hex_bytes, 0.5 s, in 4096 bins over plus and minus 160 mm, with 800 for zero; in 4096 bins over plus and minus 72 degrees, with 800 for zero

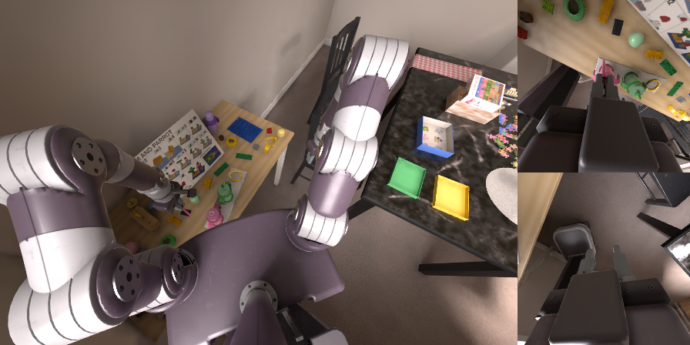R 239 690 432, 0 100 1, 95 0 32, 35. L -298 679 216, -1 100 -1, 20 1 98, 7. Base. Camera 939, 0 89 46, 100 0 0

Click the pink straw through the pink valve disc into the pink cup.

7FF809803800800800A113F990B7CB800800800FFF800800800
